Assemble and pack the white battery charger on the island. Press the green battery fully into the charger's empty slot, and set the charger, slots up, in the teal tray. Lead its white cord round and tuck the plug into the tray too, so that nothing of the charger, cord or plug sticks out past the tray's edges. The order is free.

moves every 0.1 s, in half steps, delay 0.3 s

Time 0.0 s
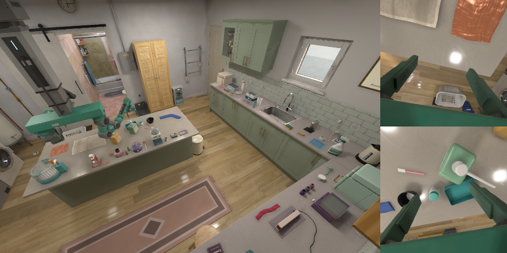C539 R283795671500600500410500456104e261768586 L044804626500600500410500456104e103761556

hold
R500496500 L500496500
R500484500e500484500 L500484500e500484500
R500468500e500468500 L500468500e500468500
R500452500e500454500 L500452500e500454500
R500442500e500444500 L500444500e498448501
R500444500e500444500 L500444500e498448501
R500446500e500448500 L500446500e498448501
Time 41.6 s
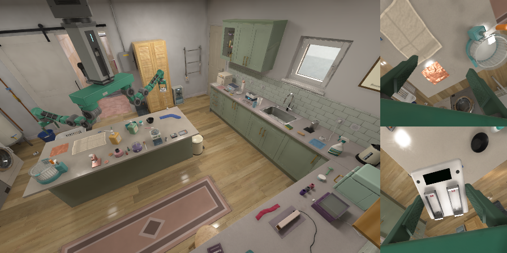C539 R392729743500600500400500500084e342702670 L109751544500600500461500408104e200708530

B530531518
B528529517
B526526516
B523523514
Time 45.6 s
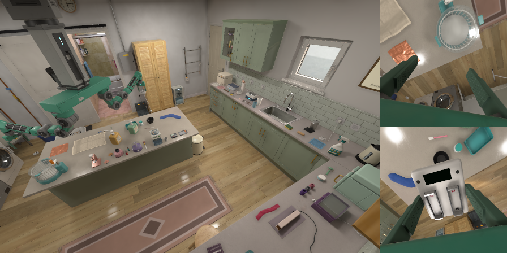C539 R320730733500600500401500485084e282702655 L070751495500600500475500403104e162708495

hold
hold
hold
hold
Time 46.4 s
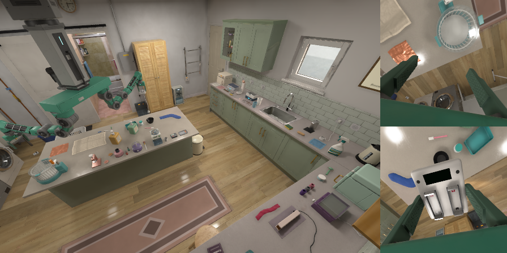C539 R320730733500600500401500485084e282702655 L070751495500600500475500403104e162708495

hold
hold
hold
hold
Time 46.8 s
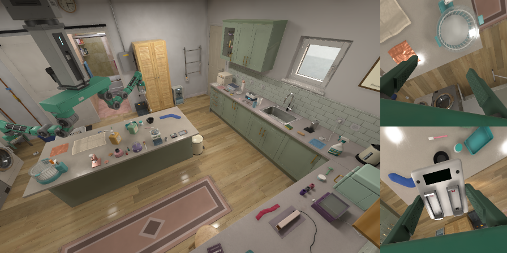C539 R320730733500600500401500485084e282702655 L070751495500600500475500403104e162708495

hold
hold
hold
hold
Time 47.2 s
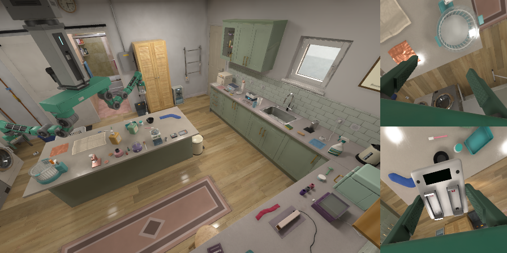C539 R320730733500600500401500485084e282702655 L070751495500600500475500403104e162708495

hold
hold
hold
hold
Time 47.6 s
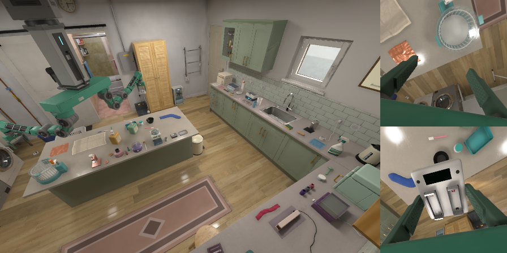C539 R320730733500600500401500485084e282702655 L070751495500600500475500403104e162708495

hold
hold
hold
hold
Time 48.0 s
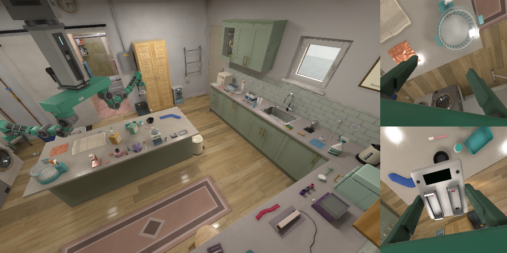C539 R320730733500600500401500485084e282702655 L070751495500600500475500403104e162708495

hold
hold
hold
hold
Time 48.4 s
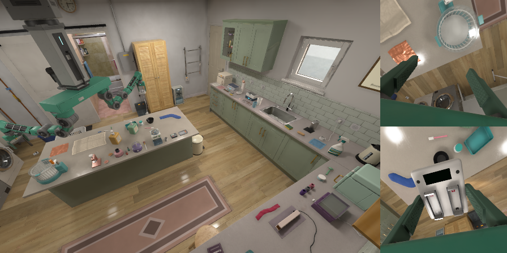C539 R320730733500600500401500485084e282702655 L070751495500600500475500403104e162708495

hold
hold
hold
hold
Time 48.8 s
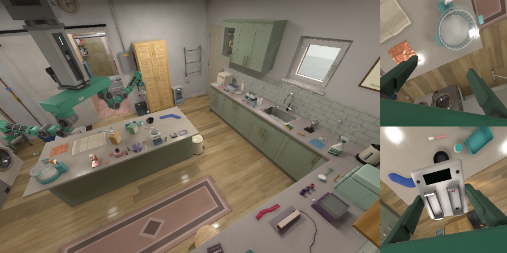C539 R320730733500600500401500485084e282702655 L070751495500600500475500403104e162708495

hold
hold
hold
hold
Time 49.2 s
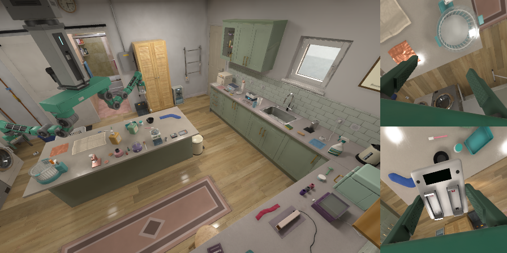C539 R320730733500600500401500485084e282702655 L070751495500600500475500403104e162708495

hold
hold
hold
hold
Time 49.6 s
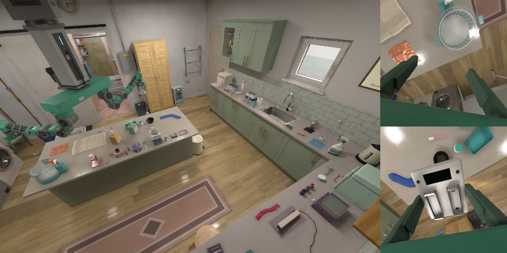C539 R320730733500600500401500485084e282702655 L070751495500600500475500403104e162708495

hold
hold
hold
hold
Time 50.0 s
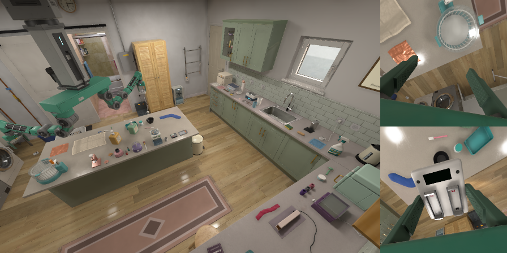C539 R320730733500600500401500485084e282702655 L070751495500600500475500403104e162708495

hold
hold
hold
hold
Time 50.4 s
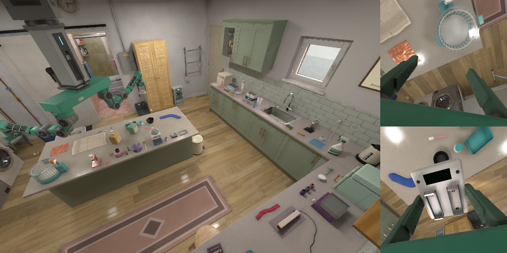C539 R320730733500600500401500485084e282702655 L070751495500600500475500403104e162708495

hold
hold
hold
hold
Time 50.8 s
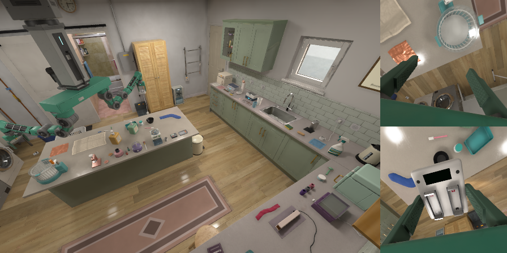C539 R320730733500600500401500485084e282702655 L070751495500600500475500403104e162708495

hold
hold
hold
hold
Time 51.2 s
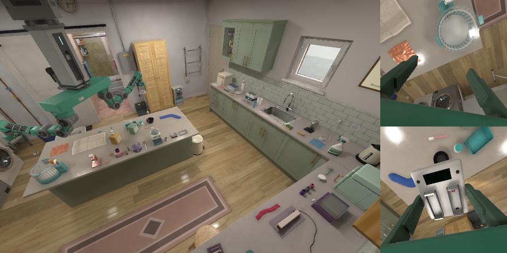C539 R320730733500600500401500485084e282702655 L070751495500600500475500403104e162708495

hold
hold
hold
hold
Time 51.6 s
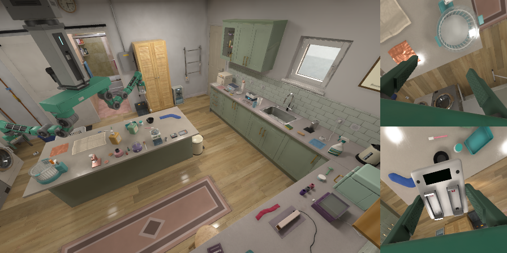C539 R320730733500600500401500485084e282702655 L070751495500600500475500403104e162708495

R497500500503498500500
R493502498
R485506494506496501500
R478508491508492501500e486518478
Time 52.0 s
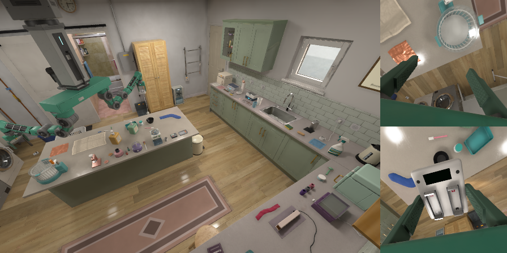C539 R320730733500600500401500485084e282702655 L070751495500600500475500403104e162708495

R469512488510490503500e480522467
R463512488511488502500
R455514484512486503500
R447516480512484503500
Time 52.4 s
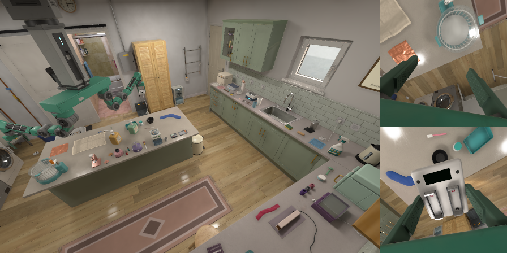C539 R318731732500600503402500482084e281705652 L070751495500600500475500403104e162708495

R438518474514482505500
R430518473514480505500
R420518467512478506500
R414518465509478506500
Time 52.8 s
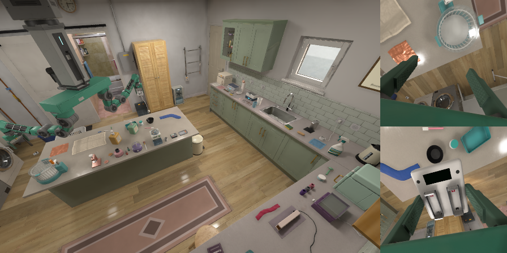C539 R308734728497599512404500472084e275715642 L070751495500600500475500403104e162708495

R408516461509476506500
R403516460508474504500
R402514456505474504500
R404512455502474503500
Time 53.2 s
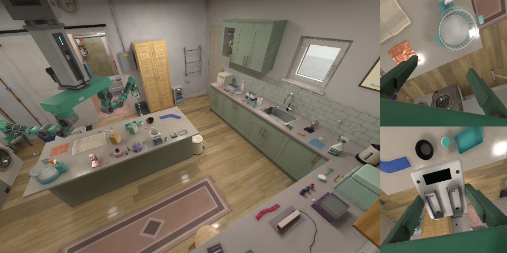C539 R295737722492598519408500460084e269721633 L070751495500600500475500403104e162708495

R404510452501474502500
R404510449501474502500
R410512447498474501500
R414512445498474501500
